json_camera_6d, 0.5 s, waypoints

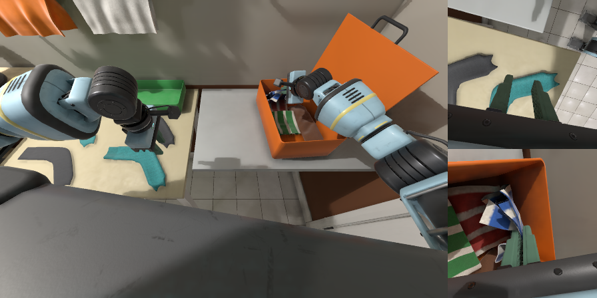R 264 -257 654, -5 -29 96, -6 -95 -29, 4. L -198 -10 461, 0 44 90, 2 90 -44, 30. Base. Head 9 57. Camera 1300, 0 -54 -84
{"right": {"position": [0.264, -0.257, 0.654], "rotation": [-0.997, 0.073, -0.035, -0.060, -0.954, -0.293], "gripper": 0.004}, "left": {"position": [-0.198, -0.010, 0.461], "rotation": [1.000, -0.017, 0.007, 0.018, 0.900, -0.435], "gripper": 0.030}, "base": [0.000, 0.000, 0.000], "head": [0.160, 0.999]}

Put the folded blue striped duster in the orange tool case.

{"right": {"position": [0.265, -0.228, 0.662], "rotation": [-0.997, 0.073, -0.037, -0.058, -0.952, -0.300], "gripper": 0.000}, "left": {"position": [-0.198, -0.010, 0.461], "rotation": [1.000, -0.017, 0.007, 0.018, 0.900, -0.435], "gripper": 0.030}, "base": [0.000, 0.000, 0.000], "head": [0.160, 0.998]}
